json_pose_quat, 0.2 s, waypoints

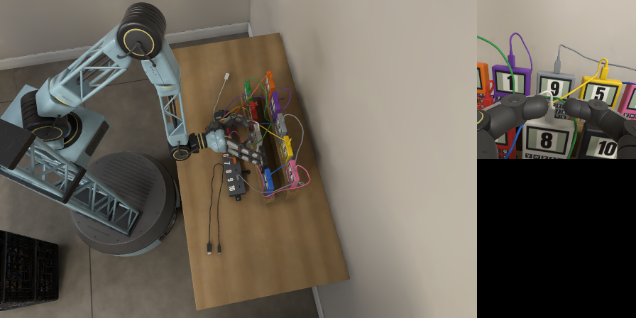R 355 -636 230, 62 -79 0, -79 -62 6, 17, tips 0 -22 158, 30 124 157, 0 19 160, -30 124 157. Base. Camera -185 -818 1420, 32 14 -94, 39 -92 0
{"arm": {"position": [0.355, -0.636, 0.230], "rotation": [0.329, 0.644, -0.290, 0.627], "gripper": 0.017, "thumb": [0.000, -0.022, 0.158], "index": [0.030, 0.124, 0.157], "middle": [0.000, 0.019, 0.160], "ring": [-0.030, 0.124, 0.157]}, "base": [0.000, 0.000, 0.000]}

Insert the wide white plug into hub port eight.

{"arm": {"position": [0.356, -0.626, 0.252], "rotation": [0.345, 0.650, -0.333, 0.589], "gripper": 0.016, "thumb": [0.000, -0.021, 0.158], "ring": [-0.030, 0.125, 0.157]}}
